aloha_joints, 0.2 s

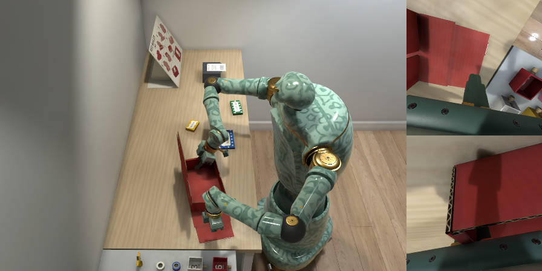R joints 98 34 -104 119 74 -94 122, 530 -119 23, 51 -1 -86, 2 100 0, 9. L joints 106 49 -98 98 121 -100 78, 543 260 69, 0 -1 -100, 3 100 -1, 0. Torso joints 208. Base. Camera 745 1021 1389, -15 -69 -71, -97 23 -2
[1.857, 0.860, -1.709, 1.719, 2.120, -1.742, 1.363, 0.00, 1.716, 0.599, -1.809, 2.075, 1.294, -1.636, 2.134, 0.09, 0.208, 0.000, 0.000, 0.000]

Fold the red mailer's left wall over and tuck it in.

[1.777, 0.907, -1.704, 1.676, 2.044, -1.689, 1.265, 0.00, 1.685, 0.600, -1.822, 2.068, 1.221, -1.615, 2.135, 0.07, 0.207, 0.000, 0.000, 0.000]
